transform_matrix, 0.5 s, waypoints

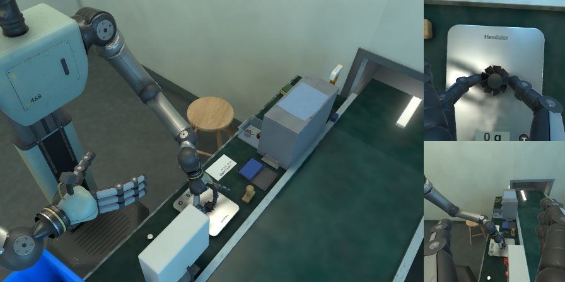R 577 -117 612, -11 98 -15, 99 12 1, 126, tips 0 -75 145, 23 74 147, 0 74 147, -23 74 147. L 585 221 44, 44 0 -90, -3 -100 -2, 40, tips 0 30 145, 23 -92 137, 0 -27 146, -23 -92 137. Camera 1021 -353 1253, -40 52 -76, 78 63 3
right matrix: -0.031 0.993 -0.114 0.577 0.151 0.117 0.982 -0.117 0.988 0.013 -0.153 0.612; gripper: 0.126; thumb: 0.000 -0.075 0.145; index: 0.023 0.074 0.147; middle: 0.000 0.074 0.147; ring: -0.023 0.074 0.147
left matrix: 0.895 -0.031 0.444 0.585 -0.034 -0.999 0.000 0.221 0.444 -0.016 -0.896 0.044; gripper: 0.040; thumb: 0.000 0.030 0.145; index: 0.023 -0.092 0.137; middle: 0.000 -0.027 0.146; ring: -0.023 -0.092 0.137

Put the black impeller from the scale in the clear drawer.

right matrix: -0.031 0.993 -0.114 0.576 0.152 0.117 0.981 -0.117 0.988 0.013 -0.154 0.612
left matrix: 0.896 -0.032 0.444 0.583 -0.035 -0.999 -0.001 0.225 0.444 -0.015 -0.896 0.086; gripper: 0.025; thumb: 0.000 0.022 0.143; index: 0.023 -0.080 0.144; middle: 0.000 -0.015 0.143; ring: -0.023 -0.080 0.144
